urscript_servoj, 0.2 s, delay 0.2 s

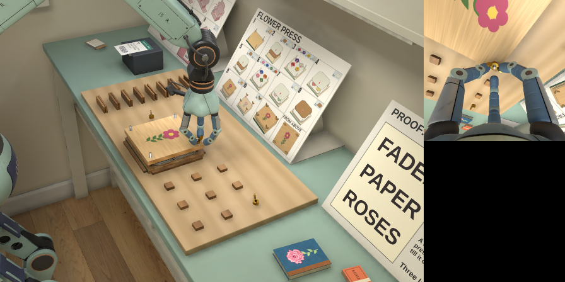R joints 12 40 89 3 44 -23, 531 -118 879, -1 1 -100, 99 16 0, 20, tips 0 -18 147, 17 9 147, -16 8 147. Torso joints 283. Base. Camera 161 -1090 1632, 31 75 -59, 93 -36 3
servoj([0.2129, 0.7024, 1.5494, 0.0460, 0.7701, -0.4081])
rq_move(219)
set_thumb([0.000, -0.018, 0.147])
set_index([0.017, 0.009, 0.147])
set_middle([-0.016, 0.008, 0.147])
set_torso([0.283])
set_base([0.000, 0.000, 0.0000])

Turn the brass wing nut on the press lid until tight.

servoj([0.2206, 0.6855, 1.5867, 0.0529, 0.7437, 0.5041])
rq_move(221)
set_thumb([0.000, -0.018, 0.146])
set_index([0.014, 0.009, 0.146])
set_middle([-0.015, 0.008, 0.147])
